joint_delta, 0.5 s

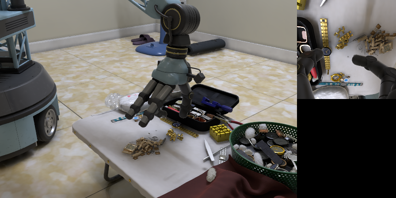R joints -92 77 -44 53 40 67 101, 331 835 314, 10 -10 -99, 72 -68 14, 62, tips 0 -64 176, 30 124 157, 0 21 160, -30 124 158. Torso joints 29. Camera 1136 874 723, -91 -11 -41, -12 99 -1

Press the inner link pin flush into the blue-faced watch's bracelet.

R500500500500500500500496t500506500i500501499m500501500r500501499
